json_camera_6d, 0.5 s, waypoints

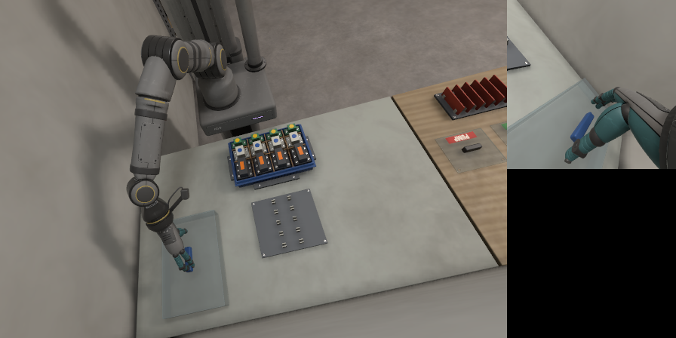R -184 220 682, 17 46 87, 29 82 -49, 81, tips 12 -10 103, 18 88 105, 3 89 105. Base. Camera 773, -17 -46 -87
{"arm": {"position": [-0.184, 0.220, 0.682], "rotation": [0.943, -0.332, -0.009, 0.285, 0.822, -0.493], "gripper": 0.081, "thumb": [0.012, -0.010, 0.103], "index": [0.018, 0.088, 0.105], "middle": [0.003, 0.089, 0.105]}, "base": [0.000, 0.000, 0.000]}

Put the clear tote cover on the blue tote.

{"arm": {"position": [-0.194, 0.251, 0.690], "rotation": [0.970, -0.237, -0.059, 0.180, 0.856, -0.484], "gripper": 0.081, "thumb": [0.013, -0.009, 0.104], "index": [0.018, 0.086, 0.105], "middle": [0.003, 0.087, 0.105]}, "base": [0.000, 0.000, 0.000]}
